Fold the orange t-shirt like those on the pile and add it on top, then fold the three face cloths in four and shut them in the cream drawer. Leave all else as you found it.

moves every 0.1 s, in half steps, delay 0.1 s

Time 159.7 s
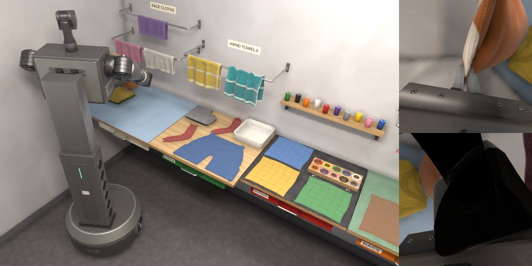C536 R371771822525545586527412538008e415741726 L345771841535546582473588462008e275745736

hold
R497512495 L495512497500500502500
R494524490498500502500 L494524492
R492534488 L492534490498500502500
R490530490 L492530490
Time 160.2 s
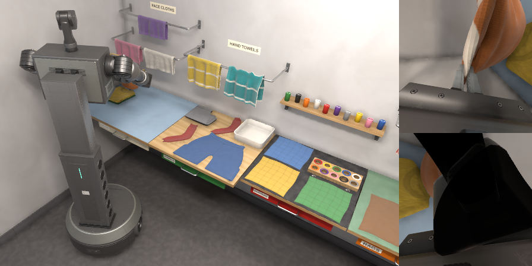C536 R371775821525546585528412539008e414742725 L344775840535547581472588461008e275746736

R489530485500500502500 L487530485
R486530480 L484530480500500502500
R485530476498500502500 L483532478
R483530476 L484528478
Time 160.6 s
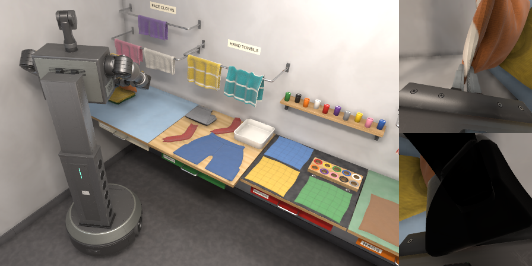C536 R368781817525547585529413539008e412744724 L342781837534548581471587460008e273749733

R484528478 L484530478498500502500
R484530478 L484528480
R483532476498500502500 L483532478
R481534473498502502500 L479536475498500502500
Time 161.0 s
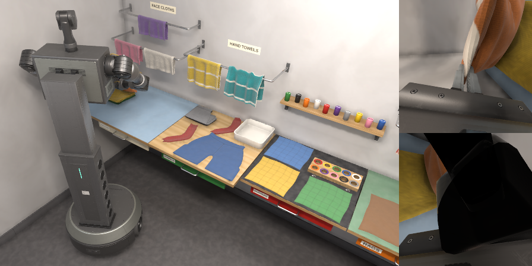C536 R365787813524547585529413540008e410747722 L339787832534549580471586459008e269752730

R481534473498502502500 L480534473498502502500
R480534473498502502500 L481534473498502502500
R480534473496502501500 L481534473498502502500
R480534473496502501500 L481534475
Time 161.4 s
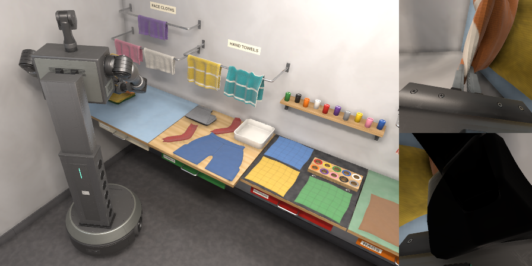C536 R361794807525550583530414542008e407749720 L335794827534551579469585458008e265756726

R481534475496502501500 L481534475496502501500
R481534475497500503500 L481536475
R481534475495500503500 L481534475495500503500
R483534474495502503500 L481536473495502503500
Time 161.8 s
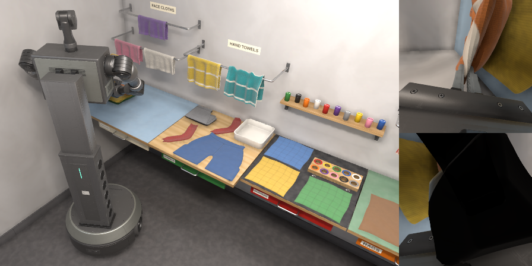C536 R357802802525552582532416544008e403752718 L331801821535553577468584456008e261759722

R481532475496502501500 L483532476
R481536473496502501500 L479534477496502501500
R480534473495502503500 L479536475495500503500
R480536473493502505500 L479534475493502505500
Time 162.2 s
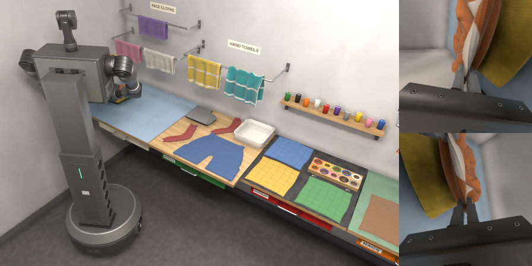C536 R354808797525555579533418546008e398755714 L327809816535557575467582453008e258761719

R480536473493502505500 L482536471493502505500
R481534473493502503500 L481534475493502503500
R488522481 L487524483
hold
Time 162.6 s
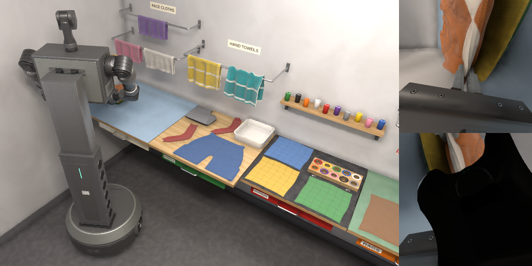C536 R350816791525560576536421550008e394758711 L323816811534561572464579450008e255763715

hold
hold
R502500500
hold
